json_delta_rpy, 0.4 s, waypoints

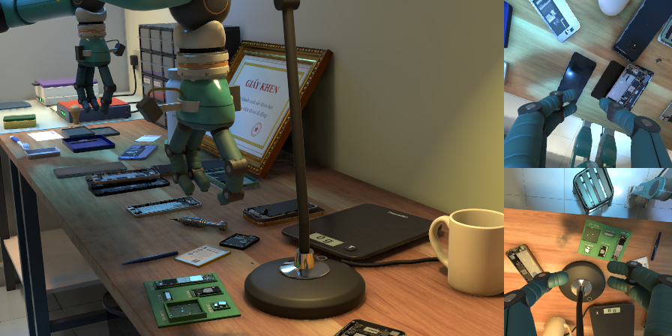R 383 -504 150, 1 -1 -100, -14 99 -1, 50, tips 0 -34 131, 12 32 132, -12 33 132. L 436 260 156, 0 0 -100, 35 -94 0, 32, tips 0 25 145, 12 -24 146, -12 -24 147. Base. Camera 76 -1256 391, 42 87 -25, 90 -44 -2

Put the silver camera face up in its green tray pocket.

{"right": {"position": {"x": -2.9, "y": 0.9, "z": 7.2}, "rotation": {"roll": 0.7, "pitch": 0.1, "yaw": 0.0}, "thumb": {"thumb_x": 0.0, "thumb_y": 0.3, "thumb_z": -0.4}, "index": {"index_x": 0.0, "index_y": 0.3, "index_z": 0.1}, "middle": {"middle_x": 0.0, "middle_y": 0.4, "middle_z": 0.1}}, "left": {"position": {"x": 0.1, "y": -0.1, "z": -0.1}, "thumb": {"thumb_x": 0.0, "thumb_y": 0.1, "thumb_z": 0.0}, "index": {"index_x": 0.0, "index_y": 0.1, "index_z": 0.1}, "middle": {"middle_x": 0.0, "middle_y": 0.2, "middle_z": -0.1}}}
